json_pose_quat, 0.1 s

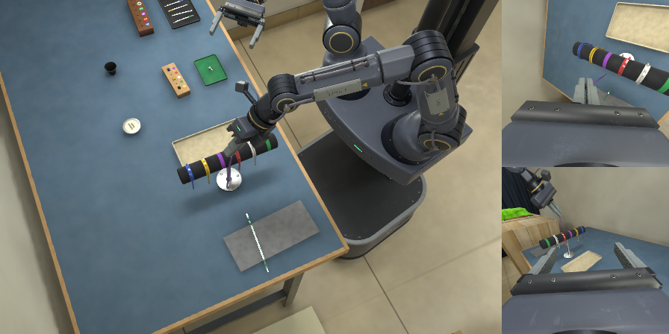R 353 -351 233, 84 54 -7, 54 -84 4, 110. L 578 -46 251, 55 -16 -82, -83 -3 -55, 3. Camera 943 488 1402, -29 -36 -89, -80 60 2
{"right": {"position": [0.353, -0.351, 0.233], "rotation": [0.177, -0.698, -0.219, -0.658], "gripper": 0.110}, "left": {"position": [0.578, -0.046, 0.251], "rotation": [0.146, -0.667, 0.682, -0.262], "gripper": 0.003}}

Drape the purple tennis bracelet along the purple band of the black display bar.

{"right": {"position": [0.353, -0.351, 0.232], "rotation": [0.177, -0.698, -0.220, -0.658]}, "left": {"gripper": 0.006}}
